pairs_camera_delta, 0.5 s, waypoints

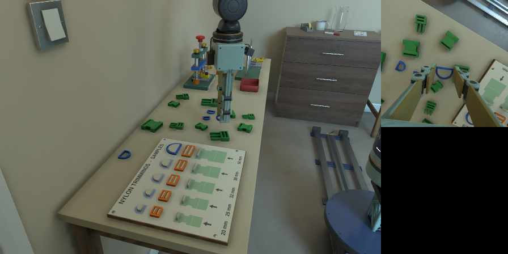R 112 -51 954, 1 87 49, 8 49 -87, 46. Camera 484, 1 -88 -48

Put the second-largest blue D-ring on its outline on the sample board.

position x=-124 y=+74 z=-133 rotation rx=-0.6 ry=+14.0 rz=+8.6 grip=-6
